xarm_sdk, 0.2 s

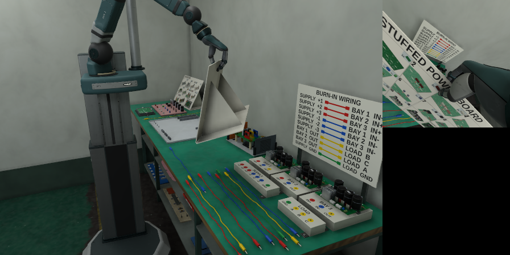R 383 475 1363, 6 -8 -99, 46 89 -4, 0, tips 15 37 124, 23 50 124, 7 49 125. Base. Camera 1537 37 1527, -91 25 -33, 27 96 -3
arm.set_servo_cartesian([383.4, 474.7, 1362.9, -177.6, 5.5, 152.7])
arm.set_gripper_position(0)
arm.move_thumb(15.3, 37.5, 124.1)
arm.move_index(22.8, 50.0, 124.3)
arm.move_middle(7.2, 49.3, 125.4)
base.move(0.0, 0.0, 0.0)

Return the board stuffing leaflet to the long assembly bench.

arm.set_servo_cartesian([341.2, 500.7, 1352.7, -177.7, 6.0, 158.2])
arm.move_thumb(17.3, 61.5, 113.1)
arm.move_index(19.9, 39.0, 119.2)
arm.move_middle(5.5, 37.7, 118.5)
